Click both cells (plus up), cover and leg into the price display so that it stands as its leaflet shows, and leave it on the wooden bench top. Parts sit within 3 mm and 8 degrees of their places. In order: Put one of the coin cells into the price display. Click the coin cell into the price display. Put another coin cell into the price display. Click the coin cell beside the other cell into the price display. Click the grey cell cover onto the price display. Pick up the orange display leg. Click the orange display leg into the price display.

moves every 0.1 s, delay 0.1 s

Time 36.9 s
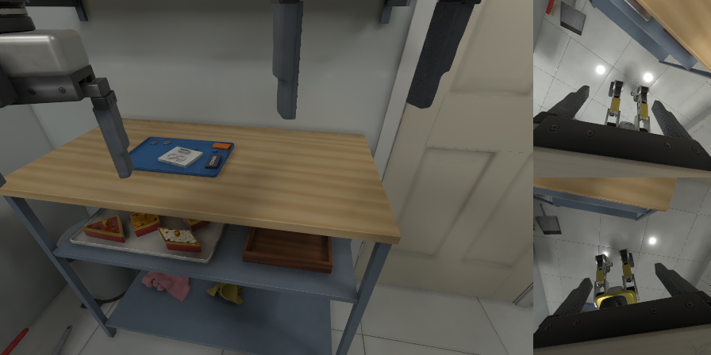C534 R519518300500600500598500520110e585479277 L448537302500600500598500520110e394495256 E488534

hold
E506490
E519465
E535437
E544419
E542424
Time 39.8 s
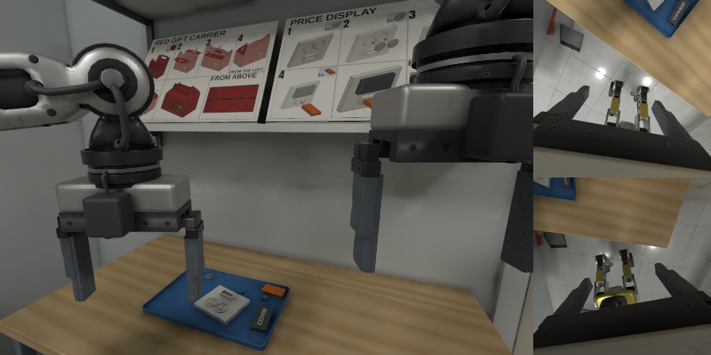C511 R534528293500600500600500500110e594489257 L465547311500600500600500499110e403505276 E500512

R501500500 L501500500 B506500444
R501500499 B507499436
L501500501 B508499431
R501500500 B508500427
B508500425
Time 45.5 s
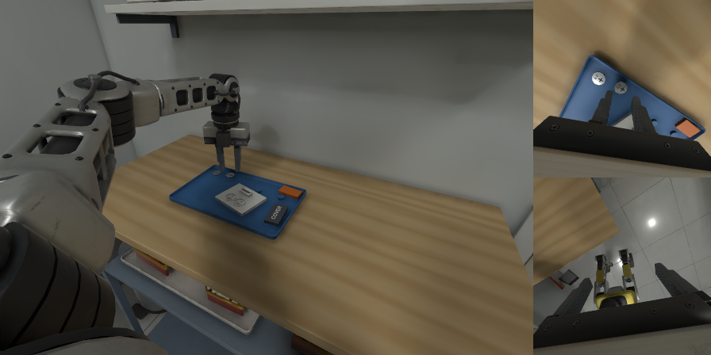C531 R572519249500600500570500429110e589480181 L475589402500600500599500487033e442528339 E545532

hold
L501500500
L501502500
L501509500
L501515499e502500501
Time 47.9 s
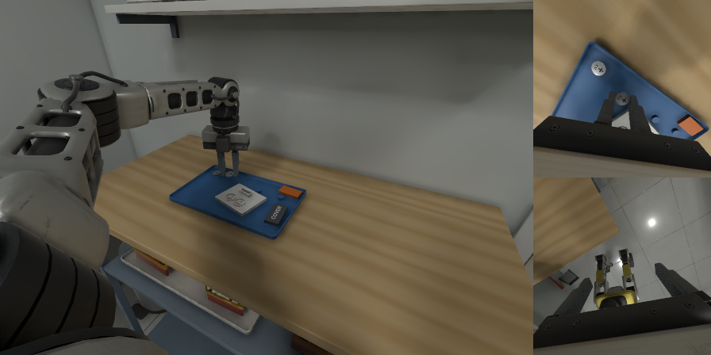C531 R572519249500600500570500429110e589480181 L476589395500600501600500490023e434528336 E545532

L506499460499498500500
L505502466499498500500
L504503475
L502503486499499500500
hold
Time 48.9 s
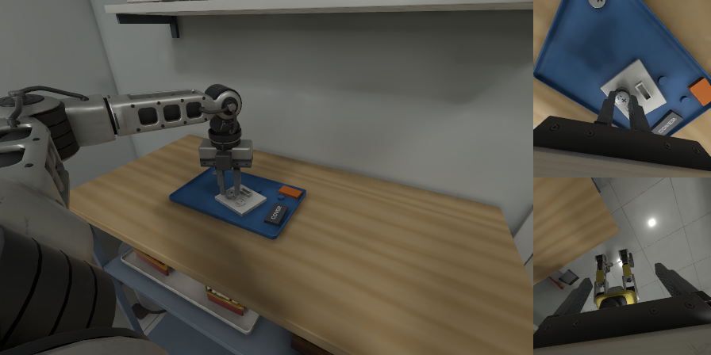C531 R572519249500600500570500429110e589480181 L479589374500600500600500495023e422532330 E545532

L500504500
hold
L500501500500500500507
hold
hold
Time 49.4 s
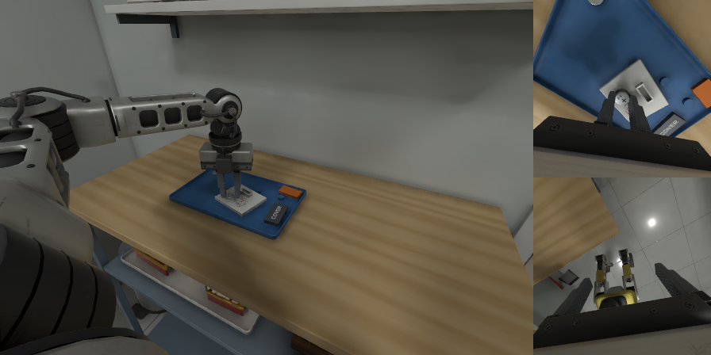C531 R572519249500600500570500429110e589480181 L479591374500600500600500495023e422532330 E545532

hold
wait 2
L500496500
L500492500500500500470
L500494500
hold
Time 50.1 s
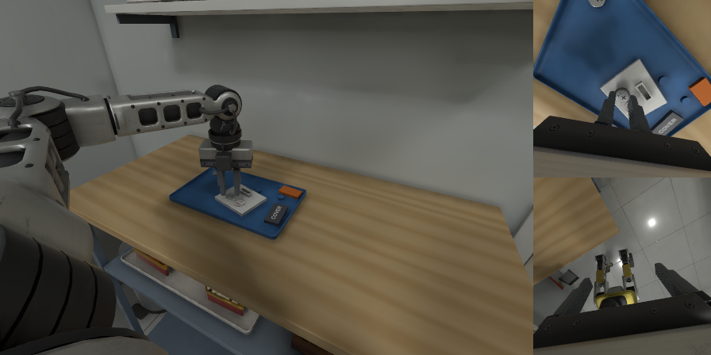C531 R572519249500600500570500429110e589480181 L479589374500600500600500495022e422532330 E545532

hold
hold
L500504500
L500509500
L500512500
L500511500
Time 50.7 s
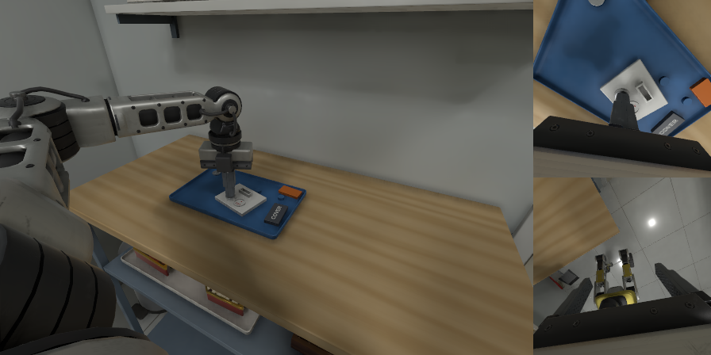C531 R572519249500600500570500429110e589480181 L479591374500600500600500495000e422532330 E545532

L500512500
hold
hold
L499501500
L498493503499499500532
L494489514500494500500
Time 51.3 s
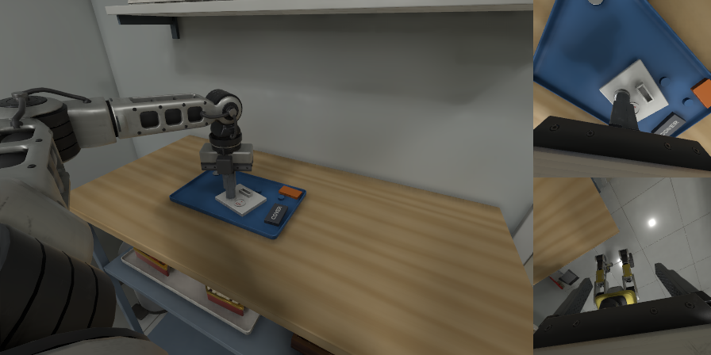C531 R572519249500600500570500429110e589480181 L479591374500600500600500495000e422532330 E545532

L489488526501489500500e508491504
L484493537500486500500
L481497543500483499500
L480501544500482500500
L480502544501483500500
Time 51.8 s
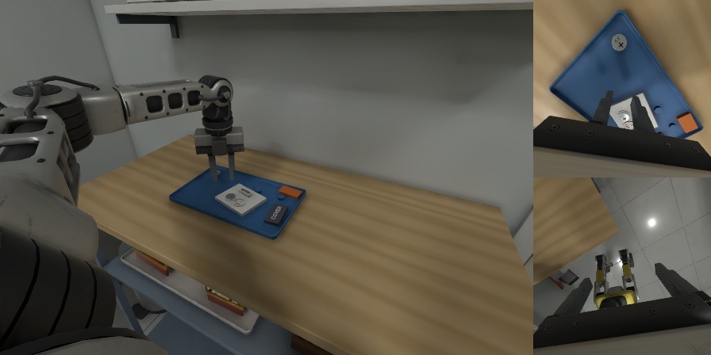C531 R572519249500600500570500429110e589480181 L473587387500600500599500513032e428529333 E545532

L484505537501486500500
L488508528501489500500
L493506516501493500500
hold
hold
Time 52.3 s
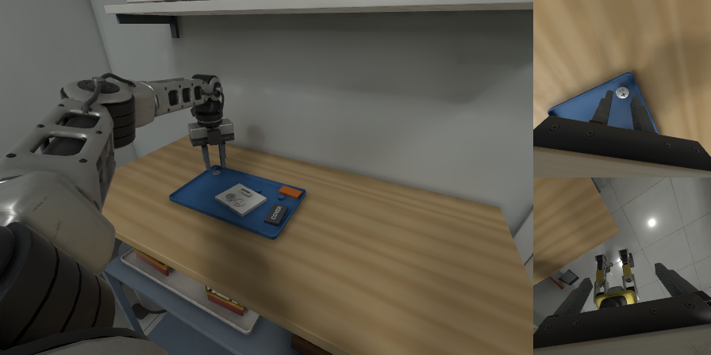C531 R572519249500600500570500429110e589480181 L465589407500600500592500540032e441529339 E545532

hold
L500509500
L500516500
L500513500499500501500
hold
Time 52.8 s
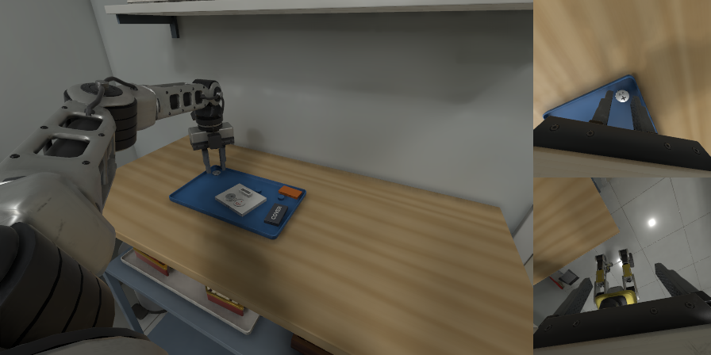C531 R572519249500600500570500429110e589480181 L465593407500600500592500540032e441530339 E545532

L501501500
hold
L500500500500500500488
hold
hold
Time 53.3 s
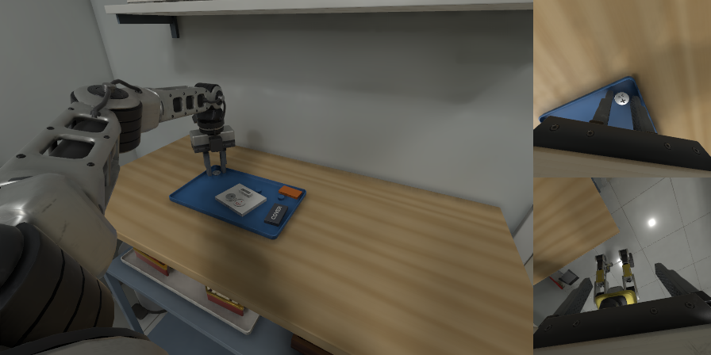C531 R572519249500600500570500429110e589480181 L465594407499600500592501540023e442531339 E545532

hold
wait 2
L500495500
L501491498
L506489488500497500500
L513490477500492500500
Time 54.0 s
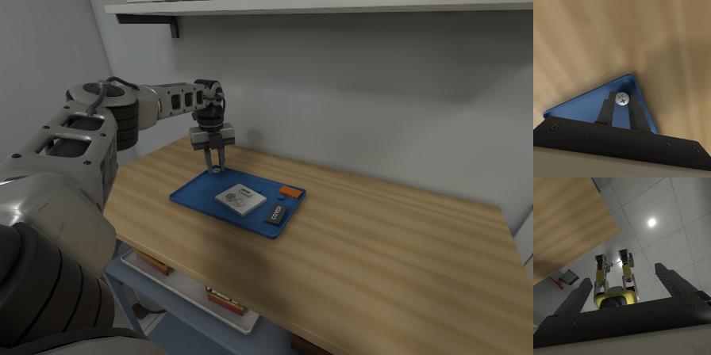C531 R572519249500600500570500429110e589480181 L465592406499600500591501540023e442530339 E545532

L517492468500489500500
L520494462500488500500
L522496460500488499500
L523498459499488499500e485499492
L522500459499488500500
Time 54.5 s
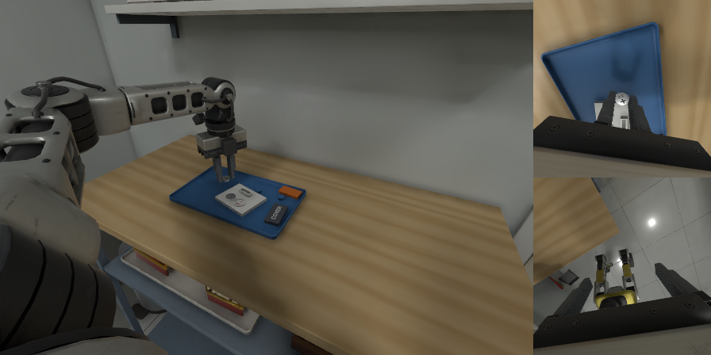C531 R572519249500600500570500429110e589480181 L474588389500600501582500557023e428529334 E545532

L521501461499488500500
L518502467499489500500
L514503474499492500500
L508503485499495500500
hold
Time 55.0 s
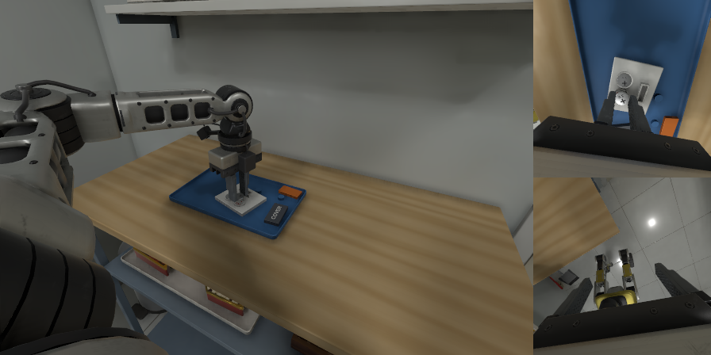C531 R572519249500600500570500429110e589480181 L485589369499600500569501573023e424530331 E545532

hold
hold
L500502501
L499504501500501500500
L499505501
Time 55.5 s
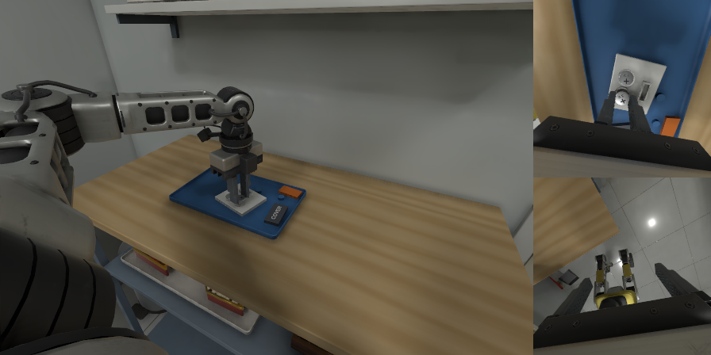C531 R572519249500600500570500429110e589480181 L485589369499600500568501573023e424530331 E545532

L500504500
L500503500
L500502500500500500510
L500501500500500500507
hold
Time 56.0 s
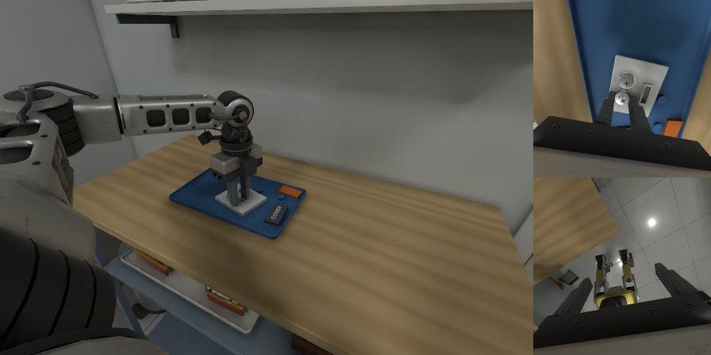C531 R572519249500600500570500429110e589480181 L485591369499600499568501573032e424530331 E545532

hold
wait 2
L500495500
L500491500500500500470
L500494500
hold
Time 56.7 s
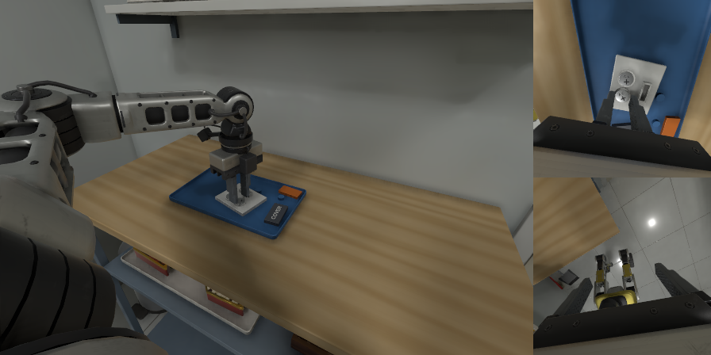C531 R572519249500600500570500429110e589480181 L485589369499600500568501573010e424530331 E545532

hold
hold
L500505500
L500509500
L500511500
L500511500
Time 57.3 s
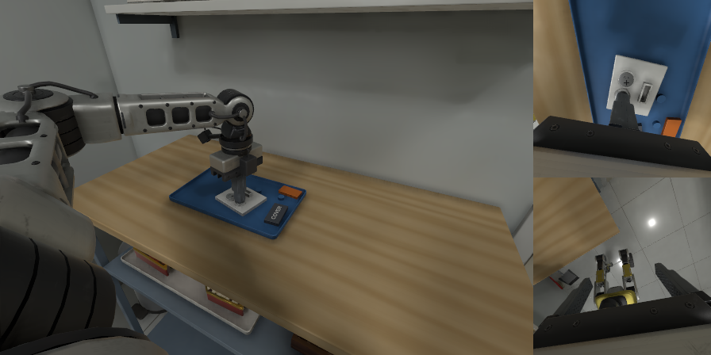C531 R572519249500600500570500429110e589480181 L485591369499600499568501573000e424530331 E545532

L500512500
hold
hold
L500501500
L502493499499499500540
L513490495500494499540
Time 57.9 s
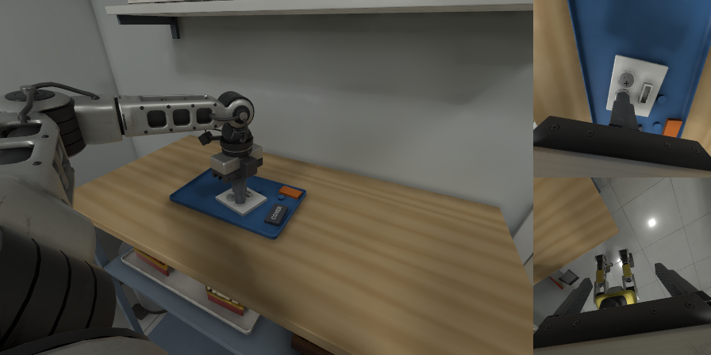C531 R572519249500600500570500429110e589480181 L485591369499600500568500573000e424530332 E545532

L526491489501488499540
L535496485500484500540e522486510
L539499484500482500540
L535502486501484500539
L526505489500488500500
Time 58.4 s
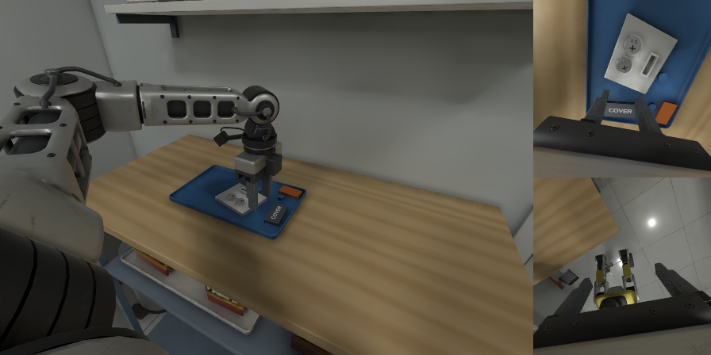C531 R572519249500600500570500429110e589480181 L499588363500600500550500587045e433525335 E545532

L514504494500493499500
hold
L500500500
hold
hold
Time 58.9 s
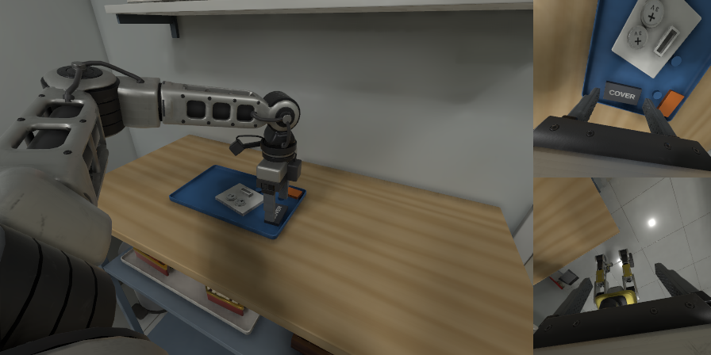C531 R572519249500600500570500429110e589480181 L507589360500600500539500592075e439524337 E545532

hold
L500509500
L500516500
L500512500
L500505500
hold
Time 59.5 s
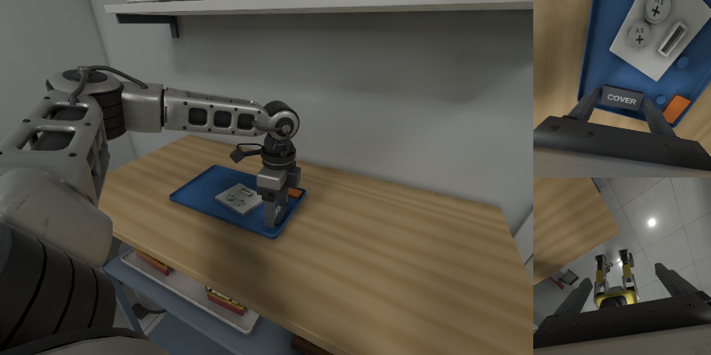C531 R572519249500600500570500429110e589480181 L507594360500600500539500592075e439525338 E545532

hold
L500500500500500500478
hold
hold
hold
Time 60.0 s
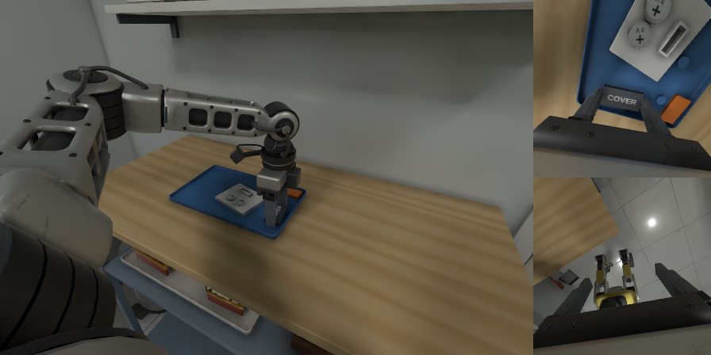C531 R572519249500600500570500429110e589480181 L507594360500600500539500592066e439525338 E545532

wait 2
L500494500
L499489501500499500500
L494489503500491500500
L489491505500482500500
L484493507500475500500
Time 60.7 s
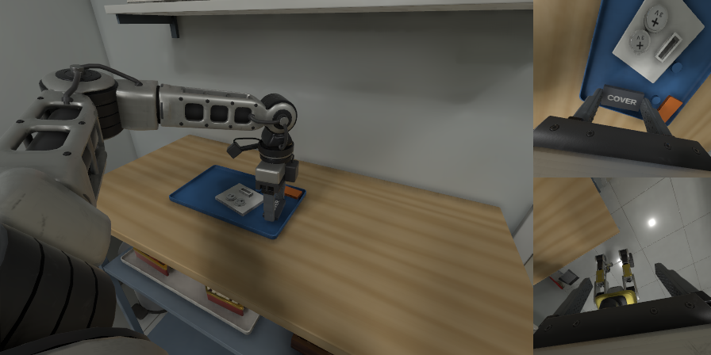C531 R572519249500600500570500429110e589480181 L505590361500600500530500595066e438525337 E545532

L481494509500471500500
L479496510500470500500
L479497510500470500500e487501494
L479498510500470501500
L479499510500471501500
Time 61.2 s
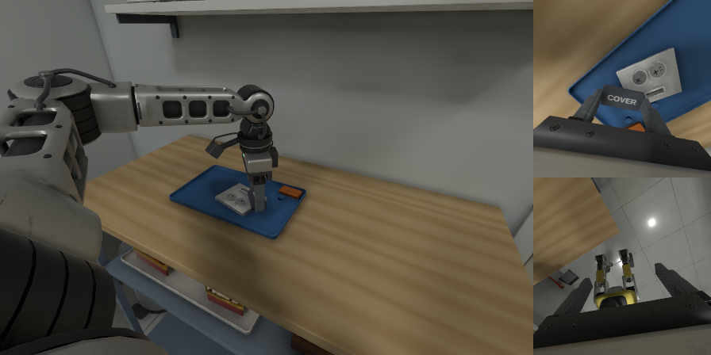C531 R572519249500600500570500429110e589480181 L494587366500600500475500597066e430526334 E545532

L478501510500471500500
L479501510500471500500
L482502508500475500500
L487503506500480500500
L493502504500489500500
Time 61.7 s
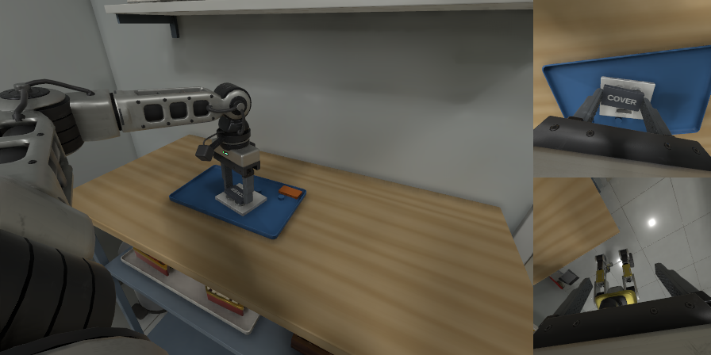C531 R572519249500600500570500429110e589480181 L483588371500600500430500572066e424530331 E545532

hold
hold
hold
L500504500
L500507500
L500507500
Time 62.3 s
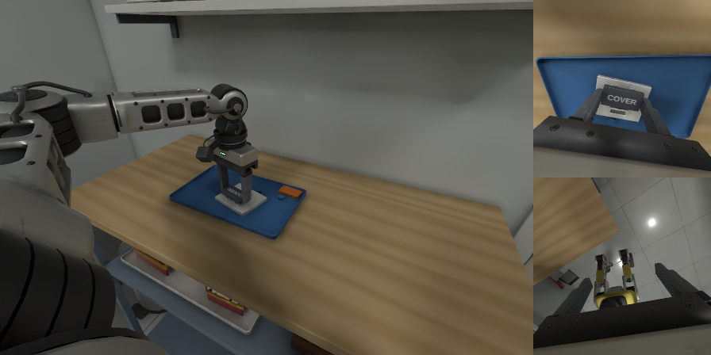C531 R572519249500600500570500429110e589480181 L482589372500600500426500568066e423530331 E545532

L500505500
L500506500
L500507500
L500510500
L499513500
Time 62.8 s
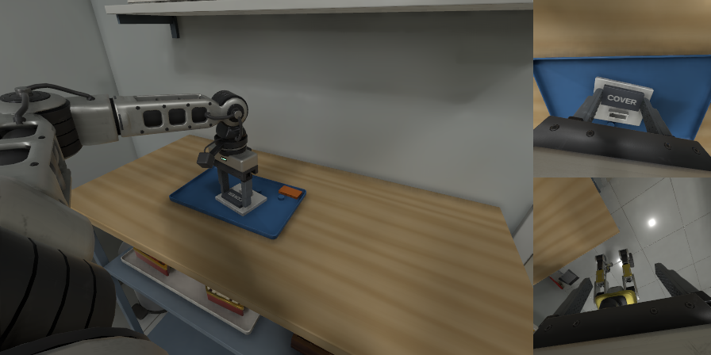C531 R572519249500600500570500429110e589480181 L482591372500600501426500568066e423531331 E545532

L500513500
hold
L500509500
L499504500
L500499500500500500500
